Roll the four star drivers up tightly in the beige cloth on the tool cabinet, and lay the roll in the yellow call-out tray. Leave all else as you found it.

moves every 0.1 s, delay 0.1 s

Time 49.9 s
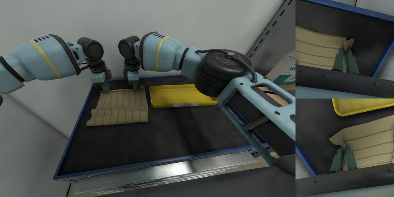C546 R483588352499600500511500401004e546536308 L446590349500600500489500599009e403534285

R501505497499500500495 L500505497
hold
R500505499500500499500
hold
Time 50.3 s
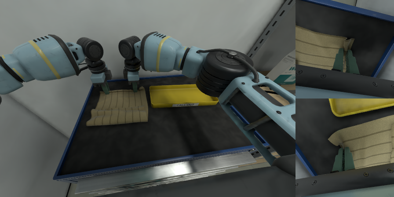C546 R483588352499600501511501401003e547536308 L446590348500600500489500599009e402534285

hold
hold
R501495495 L500494494
R502483489 L501483487
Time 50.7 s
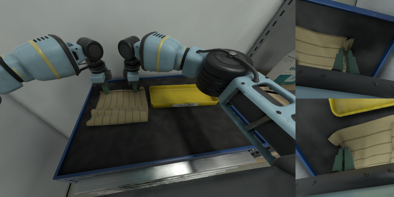C546 R483588350500600500511500401002e548535308 L447589347500600500489500599009e402533284

R503468483499500500500 L502468481
R504461476498500500500 L503461476
R504460472498500500500 L503461472498500500500
R504464470497500499500e511478497 L503464469497500500500e490480488
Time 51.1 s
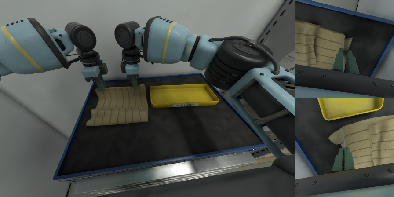C546 R484572341500600499511499401002e553528308 L448574337500600499489501599009e397527280

R504468467496500499500e511479496 L503468466497500500500e489481487
R504471463496500499500 L504472462496500500500e489484487
R505477458496500500500 L505479458495500499500e488490488
R505485455495500500500 L505486455495500499500e486493487
